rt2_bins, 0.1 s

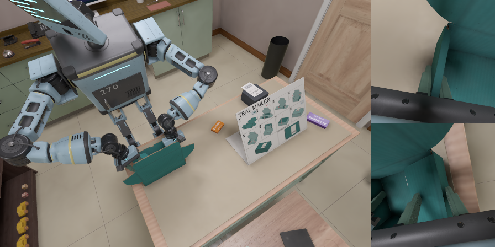R 463 -97 82, 27 25 -93, -3 -96 -27, 50. L 482 117 27, 46 0 -89, -2 -100 -1, 9. Base. Camera 948 -18 917, -56 24 -79, 50 86 -10

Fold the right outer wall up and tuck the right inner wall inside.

0 129 128 125 122 124 128 140 128 128 128 128 128 128 255 128 128 128
